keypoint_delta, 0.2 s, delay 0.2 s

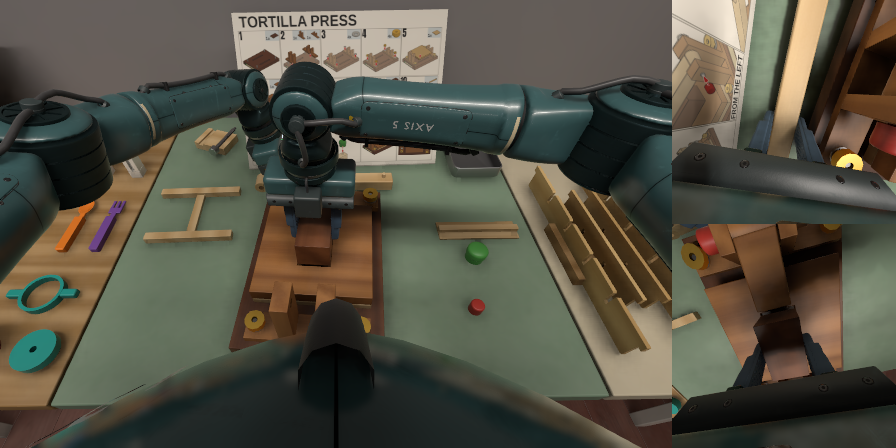R -31 392 309, 0 100 0, 100 0 -6, 49. L -96 483 510, 25 97 -1, 2 -1 -100, 29. Base. Head 0 51. Camera 502, 0 78 63, 100 0 0

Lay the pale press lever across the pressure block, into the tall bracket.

R500508501510499500490499502 L500500500500501529501500470 B500500500
